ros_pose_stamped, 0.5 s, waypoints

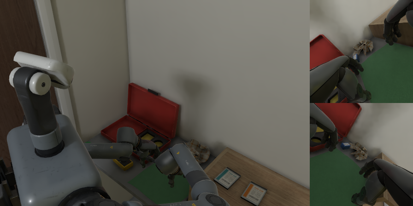R 505 130 877, 0 1 -100, 94 34 0, 60, tips 17 9 124, 27 85 125, 6 85 125, -16 85 121. L 460 293 864, 1 -6 -100, -98 -20 0, 60, tips 17 -9 124, 27 -85 125, 6 -85 125, -16 -85 121. Base. Camera 5 -552 1855, 41 71 -57, 87 -50 0
right_pose: {position: {x: 0.5052, y: 0.1300, z: 0.8770}, orientation: {x: -0.575, y: -0.818, z: -0.002, w: 0.003}}
right_gripper: {position: 0.0599}
right_thumb: {thumb_x: 0.0170, thumb_y: 0.0086, thumb_z: 0.1238}
right_index: {index_x: 0.0270, index_y: 0.0849, index_z: 0.1250}
right_middle: {middle_x: 0.0056, middle_y: 0.0851, middle_z: 0.1247}
right_ring: {ring_x: -0.0160, ring_y: 0.0854, ring_z: 0.1212}
left_pose: {position: {x: 0.4599, y: 0.2931, z: 0.8636}, orientation: {x: 0.775, y: -0.632, z: 0.025, w: 0.020}}
left_gripper: {position: 0.0598}
left_thumb: {thumb_x: 0.0170, thumb_y: -0.0086, thumb_z: 0.1238}
left_index: {index_x: 0.0270, index_y: -0.0849, index_z: 0.1250}
left_middle: {middle_x: 0.0056, middle_y: -0.0851, middle_z: 0.1247}
left_ring: {ring_x: -0.0160, ring_y: -0.0852, ring_z: 0.1211}
base: {forward: 0.0000, left: 0.0000, turn_left: 0.000}

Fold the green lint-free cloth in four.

right_pose: {position: {x: 0.5054, y: 0.1297, z: 0.8644}, orientation: {x: -0.577, y: -0.817, z: -0.004, w: 0.002}}
right_gripper: {position: 0.0601}
right_thumb: {thumb_x: 0.0170, thumb_y: 0.0082, thumb_z: 0.1238}
right_index: {index_x: 0.0269, index_y: 0.0851, index_z: 0.1250}
right_middle: {middle_x: 0.0056, middle_y: 0.0855, middle_z: 0.1247}
right_ring: {ring_x: -0.0165, ring_y: 0.0852, ring_z: 0.1212}
left_pose: {position: {x: 0.4588, y: 0.2949, z: 0.8633}, orientation: {x: 0.775, y: -0.632, z: 0.025, w: 0.020}}
left_gripper: {position: 0.0601}
left_thumb: {thumb_x: 0.0170, thumb_y: -0.0083, thumb_z: 0.1238}
left_index: {index_x: 0.0269, index_y: -0.0851, index_z: 0.1250}
left_middle: {middle_x: 0.0056, middle_y: -0.0854, middle_z: 0.1247}
left_ring: {ring_x: -0.0164, ring_y: -0.0856, ring_z: 0.1211}
base: {forward: 0.0000, left: 0.0000, turn_left: -0.001}
